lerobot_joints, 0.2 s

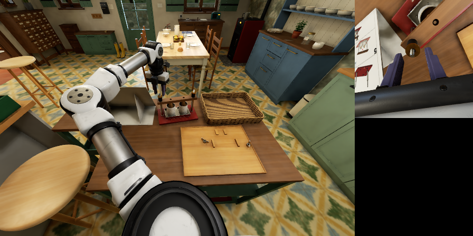R joints -47 106 89 77 75 94 -8, 829 75 210, 0 0 -100, -38 -92 0, 39. Torso joints 617. Base. Camera 250 -3 609, 68 -3 -73, -4 -100 0
{"j1.pos": -46.7, "j2.pos": 105.9, "j3.pos": 89.2, "j4.pos": 76.7, "j5.pos": 74.8, "j6.pos": 94.4, "j7.pos": -8.2, "grip.pos": 35, "t1.pos": 617.4, "forward.pos": 0.0, "left.pos": 0.0, "turn_left.pos": 0.0}

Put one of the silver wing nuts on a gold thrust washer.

{"j1.pos": -47.9, "j2.pos": 108.6, "j3.pos": 87.1, "j4.pos": 83.2, "j5.pos": 71.9, "j6.pos": 94.8, "j7.pos": -18.9, "grip.pos": 35, "t1.pos": 617.4, "forward.pos": -0.1, "left.pos": 0.0, "turn_left.pos": 0.0}
